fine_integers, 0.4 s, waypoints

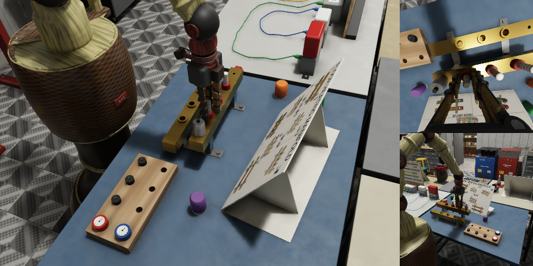R 564 8 140, 0 1 -100, 1 100 1, 26. Base. Camera 1002 -612 859, -42 54 -73, 84 54 -8
56416,793,14039,-111,-31396,-79,2648,0,0,0

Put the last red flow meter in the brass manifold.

56268,667,13962,-13080,-28559,-62,0,1,0,0
